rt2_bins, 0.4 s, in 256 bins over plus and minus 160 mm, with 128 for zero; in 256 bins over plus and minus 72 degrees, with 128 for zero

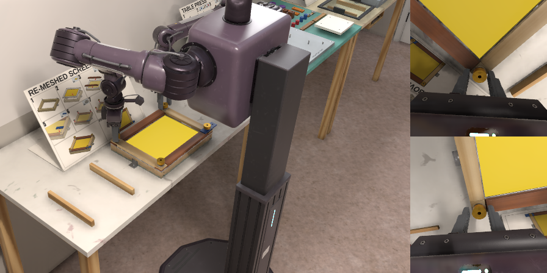R 433 -158 68, 0 0 -100, 10 100 0, 35. L 435 111 68, 0 0 -100, -65 76 0, 35. Base. Camera -576 1068 1131, 44 -66 -61, -80 -59 7

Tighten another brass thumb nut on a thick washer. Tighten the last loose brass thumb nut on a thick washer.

0 128 129 128 128 128 210 173 128 128 128 128 127 210 173 128 128 128
